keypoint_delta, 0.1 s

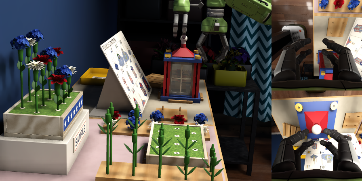R 192 264 1889, -1 100 1, -10 0 -99, 38, tips 19 -28 146, 18 26 147, -18 17 144, -18 -17 144. L 288 310 1628, -1 100 0, -100 -1 9, 30, tips 19 23 146, 18 -23 146, -18 -23 146, -18 23 147. Base. Camera 537, 1 26 96, 100 -3 0

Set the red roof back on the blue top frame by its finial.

R509473514500500506499500492t500497500i500504500m500513502r500487502 L500500500496500500505500499t500500500i500500500m500500500r500500500 B500500500
